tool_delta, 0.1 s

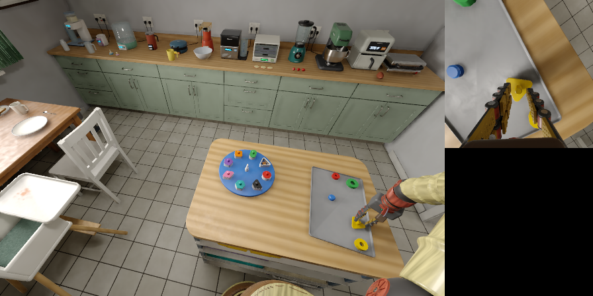R 649 850 307, 0 100 0, 70 0 -72, 30. Base. Camera 916, 0 75 66, 100 0 0

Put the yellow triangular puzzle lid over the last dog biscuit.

R500499505500500500500 B500500500
